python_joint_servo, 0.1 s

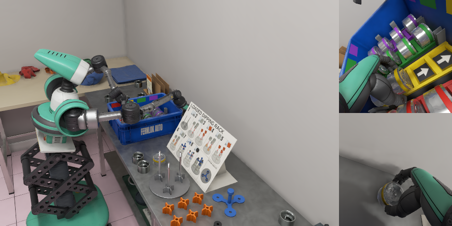R joints 106 18 -91 40 64 -64 48, 790 -206 41, 0 -2 -100, 95 -33 1, 60, tips 15 9 125, 24 84 125, 6 85 125, -10 41 58, -21 40 52. L joints 125 17 -102 115 68 -81 101, 465 -60 58, 0 0 -100, -100 2 0, 70, tips 14 -3 124, 24 -87 126, 6 -88 126, -10 -43 56, -22 -42 51. Torso joints 144. Base. Camera -100 -1698 1059, 39 78 -49, 90 -44 1
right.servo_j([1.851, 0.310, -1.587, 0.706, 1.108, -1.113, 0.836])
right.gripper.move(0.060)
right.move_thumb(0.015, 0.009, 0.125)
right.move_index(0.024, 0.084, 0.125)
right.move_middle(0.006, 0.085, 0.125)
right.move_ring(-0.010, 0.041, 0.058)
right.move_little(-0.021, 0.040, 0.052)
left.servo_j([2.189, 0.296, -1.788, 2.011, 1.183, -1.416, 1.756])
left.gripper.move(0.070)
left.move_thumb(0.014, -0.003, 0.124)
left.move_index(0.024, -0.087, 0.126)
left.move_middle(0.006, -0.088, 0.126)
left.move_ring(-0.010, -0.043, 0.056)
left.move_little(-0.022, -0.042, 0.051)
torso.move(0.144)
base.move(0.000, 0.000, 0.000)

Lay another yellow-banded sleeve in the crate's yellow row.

right.servo_j([1.855, 0.311, -1.585, 0.708, 1.109, -1.117, 0.834])
right.gripper.move(0.045)
right.move_thumb(0.016, 0.028, 0.123)
right.move_index(0.023, 0.074, 0.125)
right.move_middle(0.006, 0.076, 0.124)
right.move_ring(-0.010, 0.042, 0.056)
left.servo_j([2.194, 0.299, -1.781, 2.013, 1.191, -1.421, 1.752])
left.move_thumb(0.015, -0.003, 0.124)
left.move_ring(-0.010, -0.044, 0.055)
left.move_little(-0.021, -0.042, 0.051)
